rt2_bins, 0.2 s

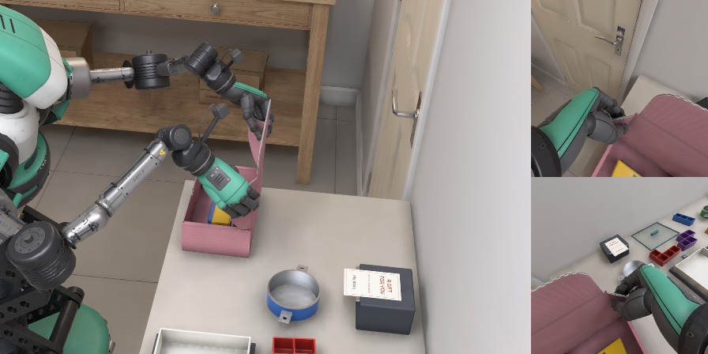R 644 -135 1063, 39 56 -73, 68 -71 -18, 1, tips 15 35 124, 20 50 124, 5 53 124, -13 56 122, -27 61 109. L 648 99 1059, 37 -57 -74, -69 -69 19, 1, tips 15 -34 124, 21 -49 123, 6 -52 125, -13 -55 120, -27 -58 108. Base. Camera 724 -1425 2095, -3 79 -61, 99 9 6

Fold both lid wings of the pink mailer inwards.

0 129 127 128 128 128 147 244 128 126 128 127 130 128 128 130 128 128 130 128 128 130 128 129 128 128 129 128 109 245 128 129 128 128 126 128 128 126 128 128 126 128 128 126 128 128 128 128
